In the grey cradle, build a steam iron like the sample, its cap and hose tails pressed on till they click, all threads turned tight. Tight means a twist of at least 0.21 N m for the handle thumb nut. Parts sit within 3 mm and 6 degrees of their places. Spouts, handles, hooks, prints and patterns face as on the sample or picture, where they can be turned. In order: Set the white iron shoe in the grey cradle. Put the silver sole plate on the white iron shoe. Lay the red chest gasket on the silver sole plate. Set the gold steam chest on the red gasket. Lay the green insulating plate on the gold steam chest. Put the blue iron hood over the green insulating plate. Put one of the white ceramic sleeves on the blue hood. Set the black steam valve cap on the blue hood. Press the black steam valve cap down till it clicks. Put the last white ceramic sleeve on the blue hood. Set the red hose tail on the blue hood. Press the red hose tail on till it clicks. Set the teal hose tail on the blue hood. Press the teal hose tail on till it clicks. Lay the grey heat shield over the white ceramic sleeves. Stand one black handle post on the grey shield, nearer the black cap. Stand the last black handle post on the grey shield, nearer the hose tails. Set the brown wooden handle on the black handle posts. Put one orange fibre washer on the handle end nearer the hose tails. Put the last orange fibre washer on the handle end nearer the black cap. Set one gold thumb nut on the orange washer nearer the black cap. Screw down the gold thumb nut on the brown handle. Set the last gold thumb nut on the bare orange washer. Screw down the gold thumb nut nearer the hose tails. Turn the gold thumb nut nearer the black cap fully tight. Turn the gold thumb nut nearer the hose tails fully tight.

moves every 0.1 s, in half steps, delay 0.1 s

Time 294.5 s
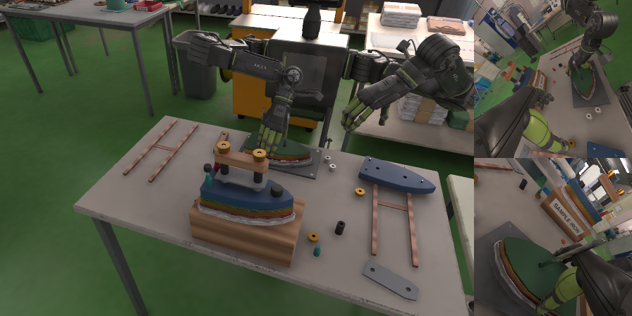C540 R530654452486599501467496406096t514490624i520602625m504603626r488602621l472598605e471589490 L582611420499600505600501507086t515504624i521403626m504403625r487403622l472402606e659606450

Rt500498499i500502499m500502499r500502500l500502499
Rt500496499i500503499m500504499r500504500l500503498
R498502504i500504499m500505498r500505500l500504498
Rt500497499m500502500
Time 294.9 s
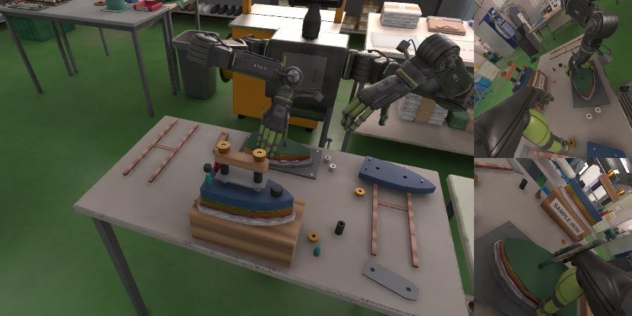C540 R530654452486599501467496406096t514487622i521604625m504606625r488605621l472600604e471589490 L582612420499600505600501507086t515504624i521403626m504403625r487403622l472402606e659606450

Rt500499499
Ri500502499m500499500
hold
hold
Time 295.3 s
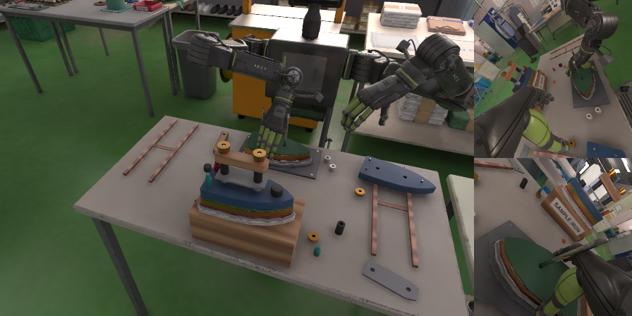C540 R530654452486599501467497406096t514485621i521605624m504607625r488607621l472603603e471589490 L582611420499600505600501507086t515504624i521403626m504403625r487403622l472402606e659606450

hold
Ri500503499
Ri500504498
hold
Rr500503499l500504497
R497492502t501500500m500501499
R498480501i500504498m500501500l500503498
R498460501i500505497m500501500e500474512
